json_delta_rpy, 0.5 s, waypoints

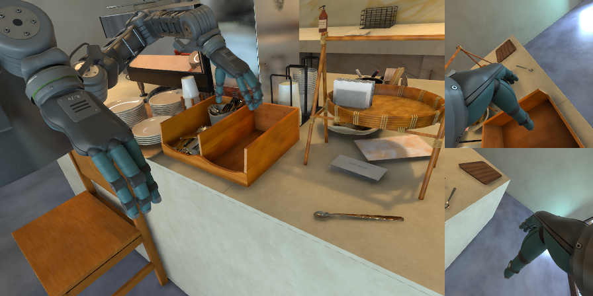R 526 67 1180, 0 0 -100, 100 0 0, 96, tips 15 -12 123, 21 106 124, 4 106 125, -13 107 122. L 395 464 1133, 0 0 -100, -100 0 0, 96, tips 15 12 123, 21 -106 124, 4 -106 125, -13 -107 122. Base. Camera 856 -54 1396, -62 60 -50, 74 65 -14

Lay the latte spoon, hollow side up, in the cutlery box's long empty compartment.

{"base": {"forward": 0.1, "left": 3.4, "turn_left": -2.5}}
